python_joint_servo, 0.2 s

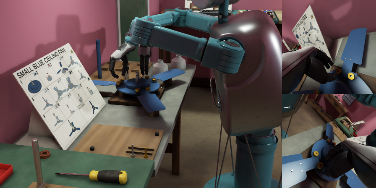R joints 116 43 -92 108 115 -59 -35, 507 -84 103, 0 0 -100, -7 100 0, 24, tips 15 27 124, 24 66 125, 6 66 125. L joints 125 -1 -101 79 78 -105 128, 602 16 114, 0 0 -100, -61 -79 0, 24, tips 15 -27 124, 24 -66 126, 6 -67 125. Torso joints 95. Base. Camera 146 1512 616, 22 -91 -36, -97 -23 -2
right.servo_j([2.029, 0.756, -1.603, 1.883, 2.003, -1.027, -0.617])
right.gripper.move(0.024)
right.move_thumb(0.015, 0.027, 0.124)
right.move_index(0.024, 0.066, 0.125)
right.move_middle(0.006, 0.066, 0.125)
left.servo_j([2.187, -0.019, -1.768, 1.374, 1.366, -1.841, 2.229])
left.gripper.move(0.024)
left.move_thumb(0.015, -0.027, 0.124)
left.move_index(0.024, -0.066, 0.126)
left.move_middle(0.006, -0.067, 0.125)
torso.move(0.095)
base.move(0.000, 0.000, 0.000)

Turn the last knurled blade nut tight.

right.servo_j([2.005, 0.743, -1.585, 1.853, 2.053, -1.084, -0.741])
right.move_thumb(0.014, 0.027, 0.124)
left.servo_j([2.125, -0.066, -1.751, 1.273, 1.335, -1.885, 2.274])
left.move_thumb(0.016, -0.027, 0.124)
torso.move(0.096)
